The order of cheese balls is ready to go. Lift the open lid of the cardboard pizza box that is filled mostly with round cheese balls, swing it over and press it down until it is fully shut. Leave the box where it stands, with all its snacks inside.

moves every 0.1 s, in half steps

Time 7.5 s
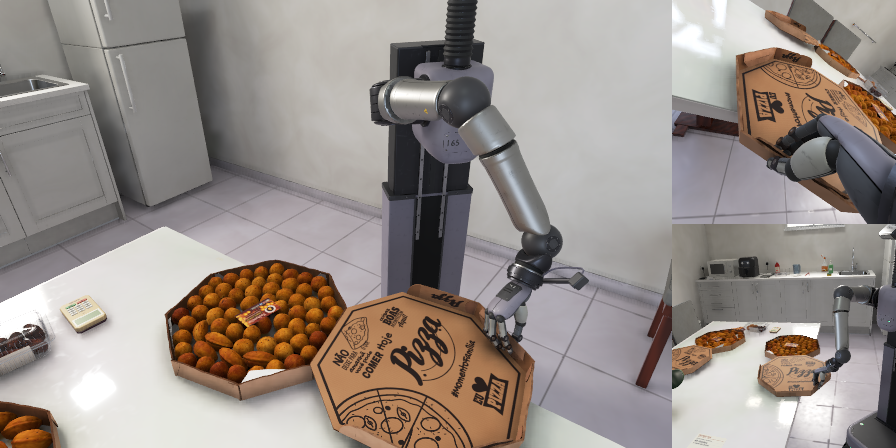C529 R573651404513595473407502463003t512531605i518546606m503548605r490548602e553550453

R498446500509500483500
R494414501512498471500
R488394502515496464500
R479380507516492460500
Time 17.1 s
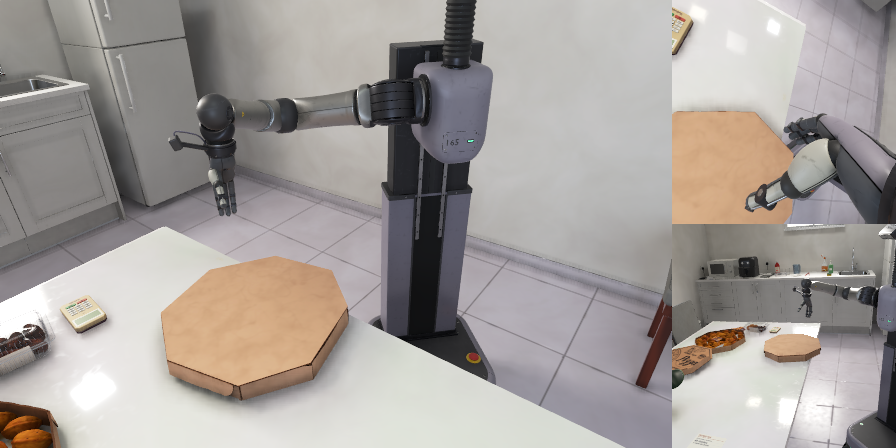C529 R433604462515582445474557578081t512490603i518589604m503590605r489590602e461575535

hold
hold
hold
hold
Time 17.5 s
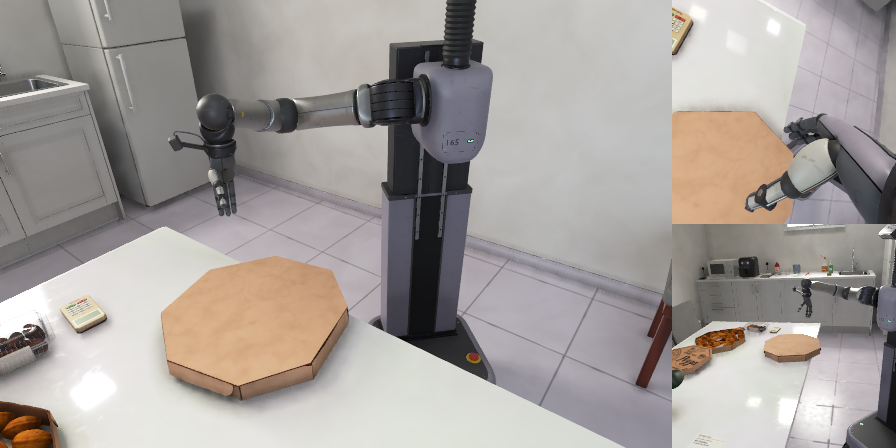C529 R433604462515582445474557578081t512490603i518589604m503590605r489590602e461575535

hold
hold
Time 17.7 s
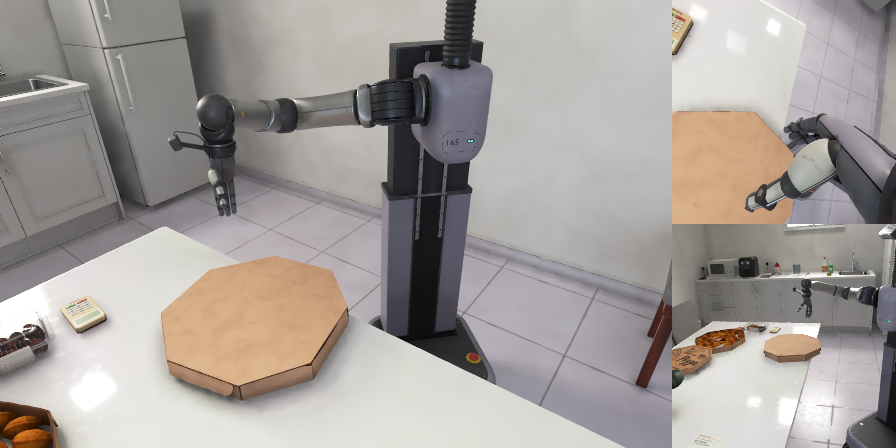C529 R433604462515582445474557578081t512490603i518589604m503590605r489590602e461575535

hold
hold
hold
hold
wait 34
done
